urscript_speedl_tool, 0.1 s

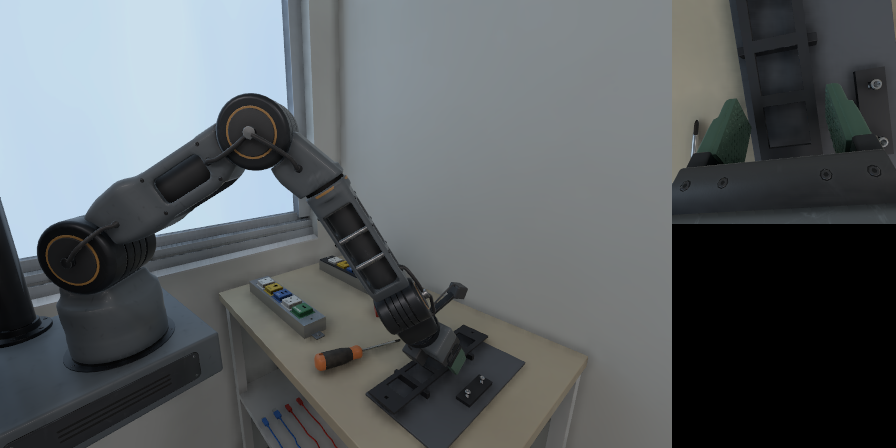R 192 402 523, 49 77 40, 63 1 -78, 70. Base. Camera 438, -1 26 97, 100 2 0

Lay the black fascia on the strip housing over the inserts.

speedl(in_tool([0.000, 0.000, 0.000, 0.00, 0.00, 0.00]), a=5)
rq_move(162)
set_base([0.000, 0.000, 0.00])
